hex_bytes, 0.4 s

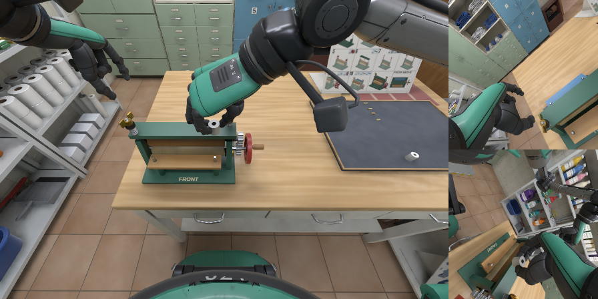R -20 230 231, -9 93 36, -97 0 -26, 14, tips 15 30 124, 24 59 126, 7 59 125, -10 43 56, -22 42 51. L -238 204 315, 0 100 0, -9 0 -100, 24, tips 22 -28 125, 21 -99 125, 5 -36 72, -9 -33 67, -19 -33 62. Base. Head 0 46. Camera 483, 0 80 60, 100 0 0

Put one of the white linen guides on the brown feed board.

83380D8887FA81D800FE97FA7BA82380781F80F80582480B800800800800800800800800800800800800BF5800800800800800800800800800800800800800800800800800800800800
